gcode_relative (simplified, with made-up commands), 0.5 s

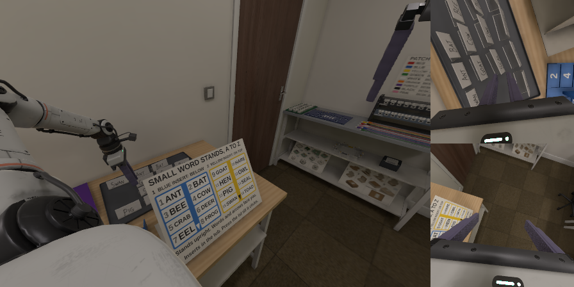R 562 35 521, 41 6 -91, 14 -99 0, 128. L 206 698 99, 18 -9 -98, -25 -97 4, 24. Base. Camera 129 68 586, 57 66 -50, 75 -66 0

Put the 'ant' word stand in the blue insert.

T2 G91 G1 X31.6 Y103.8 Z-14.3 A9.4 B-6.1 C10.1 S24.0
